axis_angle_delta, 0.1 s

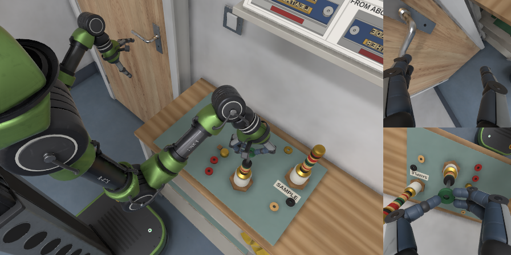R 483 -406 1044, 7 -7 -100, -41 91 -9, 20, tips 0 -19 129, 12 18 131, -12 18 131. L 530 258 997, 64 10 -76, -61 -53 -59, 126, tips 0 75 145, 12 -74 147, -12 -74 147. Base. Camera 80 -552 1775, 39 39 -83, 68 -73 -2

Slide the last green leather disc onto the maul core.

right position: -0.1 0.0 -1.4; rotation: 0.39 -0.92 0.00 4.4; gripper: 0.5; thumb: 0.0 1.0 -0.6; index: 0.0 -0.8 -0.3; middle: 0.0 -0.8 -0.4
left position: 0.0 0.0 0.0
base: 0.0 0.0 0.0
